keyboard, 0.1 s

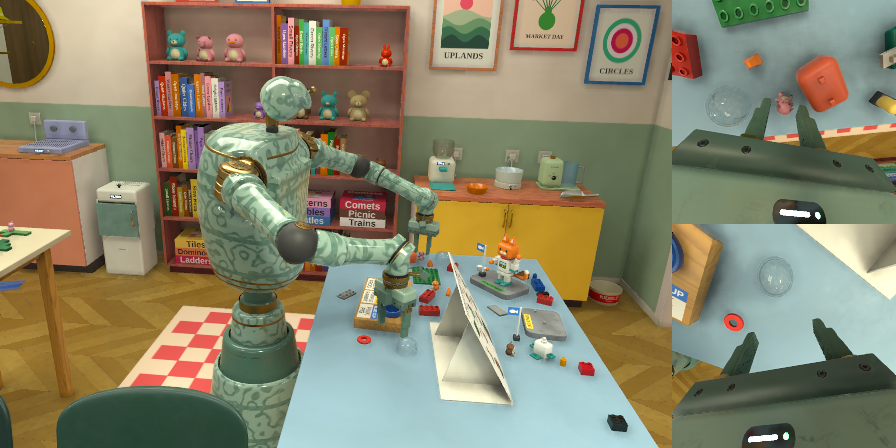R 164 709 1243, 0 100 0, 61 0 -79, 77. L 351 770 1935, 0 100 1, -89 0 45, 36. Base. Camera 1590, 1 33 95, 100 -2 0

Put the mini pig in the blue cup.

L> x19
